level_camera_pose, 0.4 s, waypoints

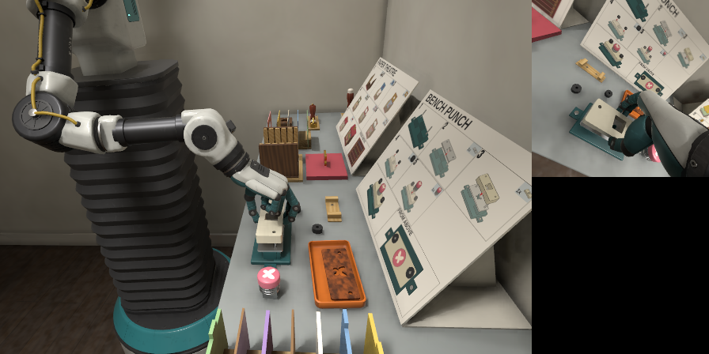R -15 391 556, 0 100 0, 100 0 -9, 44, tips 15 17 124, 23 76 125, 6 76 125, -10 42 56, -22 42 51. Base. Camera 460, -3 47 88, 100 7 0
R496598389500600500600500491044t500500500i500500500m500500500r500500500l500500500 B500500500

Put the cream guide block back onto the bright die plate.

R496599389500600500600500491029t502525494i499486497m499487496l501499500
